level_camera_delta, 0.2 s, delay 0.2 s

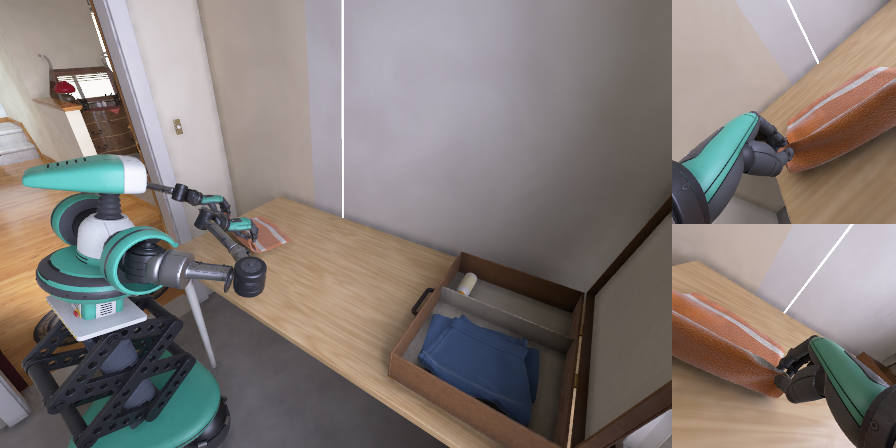R -363 708 1110, 21 95 22, 76 -30 57, 1, tips 18 43 122, 22 60 127, 3 57 126, -13 51 122, -27 52 109. L -521 709 1304, 27 95 13, -74 30 -60, 0, tips 20 -48 121, 16 -62 126, 4 -53 124, -12 -51 122, -28 -53 110. Base. Camera 785, -1 50 86, 100 1 0

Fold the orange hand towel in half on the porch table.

R524462520503500497499t502528485i497477491m501490495r500500500l500500500 L525462520503500497500t499476486i504524491m500507496r500500500l500500500 B500500500
